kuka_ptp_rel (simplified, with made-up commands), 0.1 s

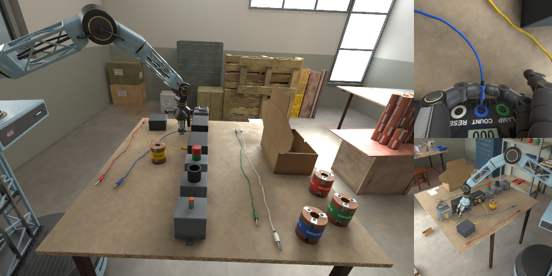R joints -8 60 17 76 -15 43 -48, 835 277 817, 3 9 -100, 25 96 10, 5, tips 0 -16 157, 30 94 176, 0 12 159, -30 94 177. Torso joints 524. Base. Camera 697 -836 1360, 23 86 -46, 97 -24 4

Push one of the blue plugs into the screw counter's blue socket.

PTP_REL {A1 0.04, A2 0.10, A3 0.01, A4 -0.22, A5 0.00, A6 0.11, A7 -0.09}
GRIP(0.0)
